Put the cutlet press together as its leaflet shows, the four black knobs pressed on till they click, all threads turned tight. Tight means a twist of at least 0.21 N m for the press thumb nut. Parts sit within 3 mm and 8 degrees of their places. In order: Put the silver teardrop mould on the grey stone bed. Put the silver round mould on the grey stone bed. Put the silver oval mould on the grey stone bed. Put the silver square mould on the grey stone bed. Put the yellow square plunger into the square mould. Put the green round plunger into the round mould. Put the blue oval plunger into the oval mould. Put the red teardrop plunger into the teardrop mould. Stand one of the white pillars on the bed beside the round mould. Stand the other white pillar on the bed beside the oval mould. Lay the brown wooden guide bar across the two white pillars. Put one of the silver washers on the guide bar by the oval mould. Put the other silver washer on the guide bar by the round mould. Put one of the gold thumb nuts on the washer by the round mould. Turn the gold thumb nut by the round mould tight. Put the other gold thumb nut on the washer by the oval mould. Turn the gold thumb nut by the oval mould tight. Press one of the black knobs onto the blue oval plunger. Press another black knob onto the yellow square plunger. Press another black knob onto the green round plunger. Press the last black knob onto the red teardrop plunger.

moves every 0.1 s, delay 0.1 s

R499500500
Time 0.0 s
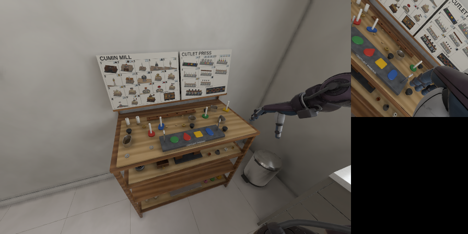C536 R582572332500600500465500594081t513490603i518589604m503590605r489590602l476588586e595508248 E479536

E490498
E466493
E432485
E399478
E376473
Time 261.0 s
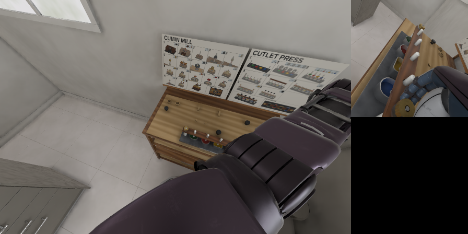C557 R599664304500600500425500566021t512520605i521552605m505553605r491536547l482535543e601557296 E470557

R498501500500561500500
R499500500500562499500
R498500500500562499500
R498501499500561499500t505518495m500493497
R498501499500555500500
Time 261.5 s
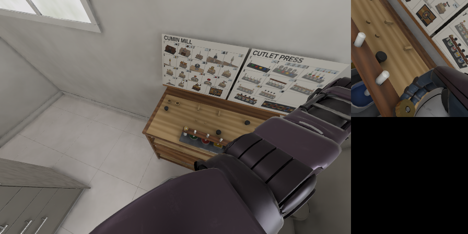C557 R600664304500600500518500598020t511520605i521552605m505554605r491536547l482535543e600556296 E470557

R498501499500547500500
R497500499499529500500
R497500499499513500500
Rt506517496
hold
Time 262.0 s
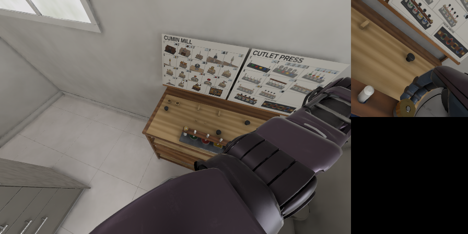C557 R600664304500600500558500581020t512521604i521553605m505554605r491536547l482535543e600556297 E470557

hold
R498500499t503508499i499495499m500495499
R499500498t499500500i500499500m500499500
R500500498t499498500i500502500m500502500
R499500498500498500500t499496500i500504500m500504500
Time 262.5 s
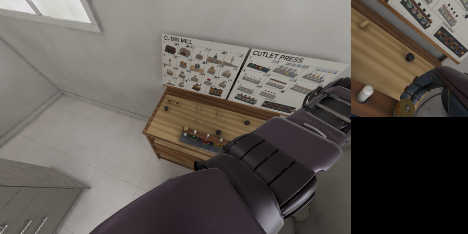C557 R600663304500600500558500581023t512519605i521555606m505556606r491536547l482535543e600556296 E470557

R499500499500488500500t500493499i500509499m500508499r500500501l500500501
R500500499500474499500t501496499i499509499m500508499r500500503l501498503
R500499500500458499500t501499500i499506500m500505500r500498505l500499503
R499499500500446500500i499501500m500501500r500499503l501498504
R499499500500440500500r500498503l500499504
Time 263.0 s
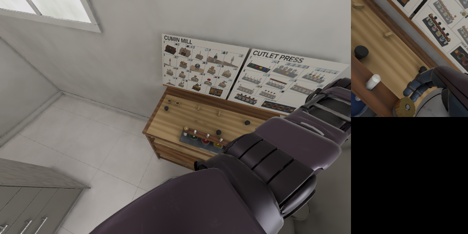C557 R600664304500600500521500598037t512515604i520564605m505564605r492535551l482534546e601556296 E470557

R499500499500438500500r500499503
R499500499500439500500m500499500l500500502
R499499499499439500500
R499499500499439500500r500500502l500500501
R499499501500439500500
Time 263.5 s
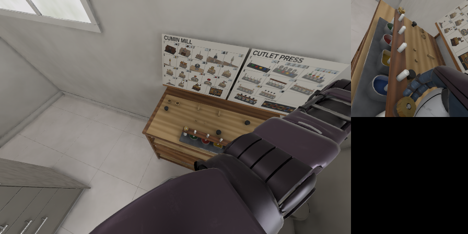C557 R600664303500600500420500560035t512516605i520563605m505563605r492534554l482533549e601557296 E470557

R498500500500439500500
R498499500499438500500
R498499500499438500500
R499499501500438500500
R499499501500439500500
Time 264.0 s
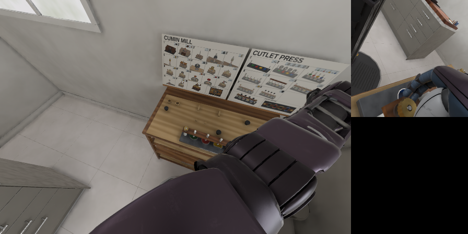C557 R600664303500600500408500461035t512516605i520563605m505563605r492534556l482533550e600560297 E470557

R498499501499440500500
R498499501499439500500
R498500501500438500500
R498500501500438500500
R497499500500438500500
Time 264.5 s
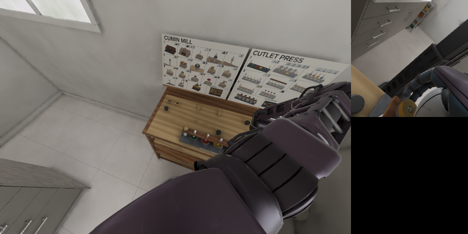C557 R601664303500600500475500403035t512516605i520563605m505563605r492534556l482533550e599561298 E470557

R497499501500438500500
R497499500500438500500
R497499501500439500500
R497499500500439500500
R498499500500439500500
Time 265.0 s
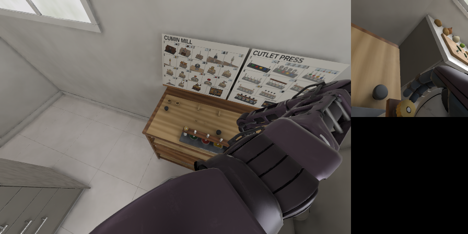C557 R601664303500600499578500438035t512516605i520563605m505563605r492534556l482533550e599559298 E470557

R498500499500441500500
R498500500501449500500
R497500500501461500500
R498499500500478500500
R499499499500491500500
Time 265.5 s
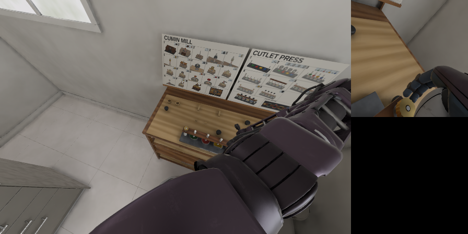C557 R600664304500600500600500506035t512516605i520563605m505563605r492534556l482533550e599558298 E470557

hold
hold
hold
Rt500506500i500490500m500495500
hold
Rt500506500i500495500m500495500
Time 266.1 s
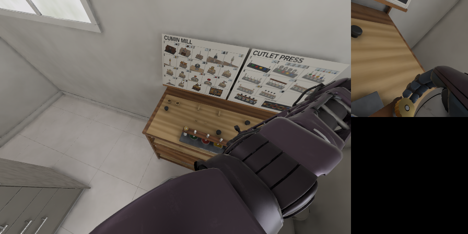C557 R600664303500600500599500510026t512519605i520556605m505559605r492534556l482533550e600558298 E470557

Rt500500499i500499500m500495500
Rt500502499m500497500
Rt501507498i499496499m500498499r500500499
Rt501514497i499493498m500497498r500500497l501500498
Rt502517496i499492498m500495498
Ri499492498
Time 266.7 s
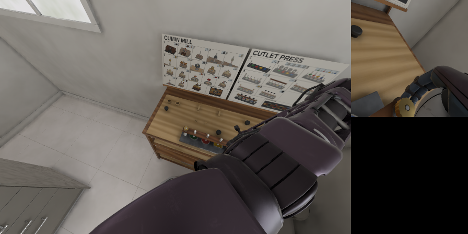C557 R600664303500600500600500510022t512521604i520555605m505555604r492534554l482533549e600558298 E470557

Rr500500498l501500498
R499500500500507500500r500500498
R499500500500519500500r500500498l500500498
R500499500500534499500r500500498l500500498
R500499500500548499500
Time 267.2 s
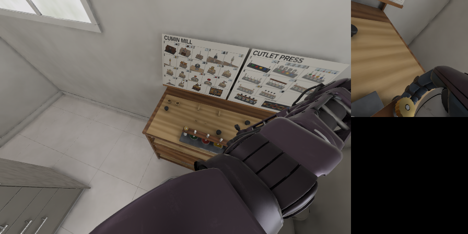C557 R600664303500600500600500494021t511521604i520555605m506555605r492533551l482533546e599559298 E470557

R500500500500558500500r500500498l500501498
R500500500500561500500
R500499500500562500500
R500499500500562500500t505515496r500501499l500501499
R500499500500562500500
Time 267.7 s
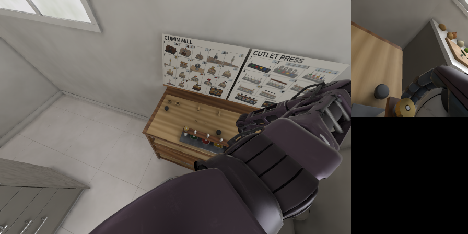C557 R600664303500600500561500420021t510521604i520554605m506555605r492533549l482534544e599560299 E470557

R500499500500562500500
R500499499500561500500
R501499499500561500500t505515497m499495498r500501499l500501499
R501499499500561500500
R501499499500562500500
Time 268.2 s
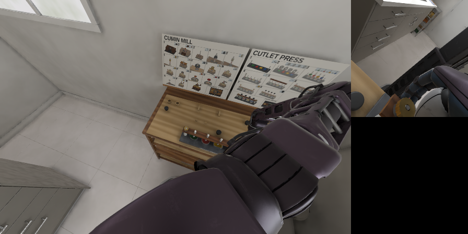C557 R600664303500600500453499412021t511521604i520555605m505555605r492535548l482535543e599561298 E470557

R500499499500562499500
R500499499500562499500t505515496i499491498r499501499
R500500498500562500500
R500500498500562500500
R500499498500562500500
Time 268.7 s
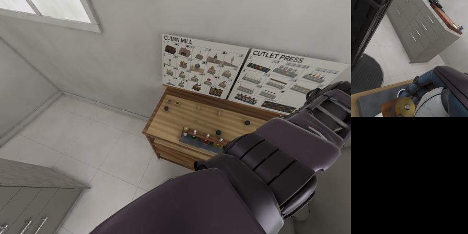C557 R600664304499600500400499496021t512522605i521555606m505555605r491536547l482535543e600559296 E470557

R500499498500562499500
R499499498500562499500
R499500498500561499500
R499500498500562500500
R499499499500562500500
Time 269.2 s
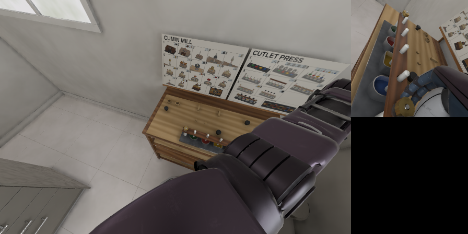C557 R600664304500600500445500584021t513522605i521555606m505555604r491536547l482536543e600556296 E470557

R499499499500562499500
R498499499500562499500t503514496i497490497
R498500499500556499500
R498500499500545500500
R498499499499530500500
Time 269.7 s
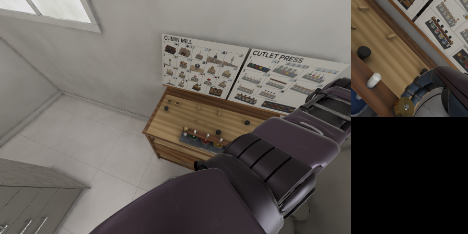C557 R600664304500600500541500591021t513521605i520555606m504554604r491536547l482536543e600557297 E470557

R498499500499516500500t502514496m501498499
hold
hold
hold
R498500500t501507498i499495498m500498499
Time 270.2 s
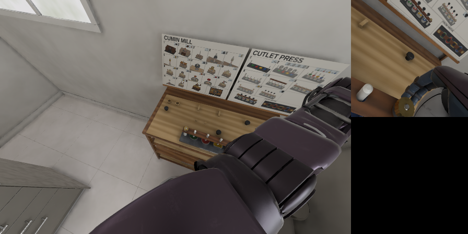C557 R600664303500600499558500581022t512521604i520556606m505555604r491536547l482536543e600557297 E470557

Rt500499500i500499500m500499500
Rt500498500i500502500m500502500
R499500500500498500500t500496500i500504500m500504500
R499500500500487500500t500494500i500508499m500507500r500500501l500500501
R499500500500474500500t500495500m500507501r500498505l501498503
R499499500500458500500t500498500i500503500m500504501r500499504l501498505
R499499500500446500500r501498504l500499503
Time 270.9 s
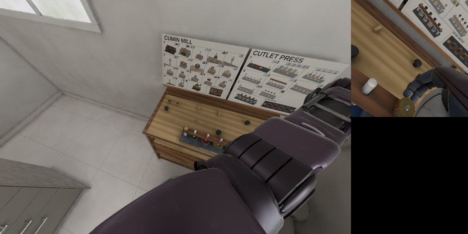C557 R600664304500600500530500595036t512515604i520564605m505563605r491534550l482534545e601556296 E470557

R499499499500440500500r500500504l501498503
R499500499500439500500r500499504l500499502
R499500499500439500500t500501500r500501503l501499502
R499500499500439500500r500500502
R499499499500439500500l500500501
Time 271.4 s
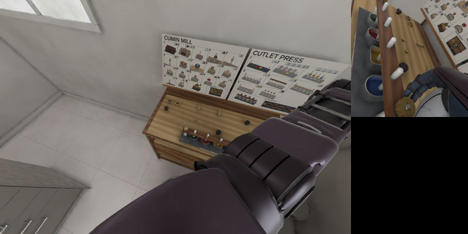C557 R600664304500600500434500575035t512516604i520563606m505563605r492534555l482532549e601557296 E470557

R499499500499439500500
R499499500499438500500l500500501
R499500500499439500500
R498500500500439500500
R498499501500438500500
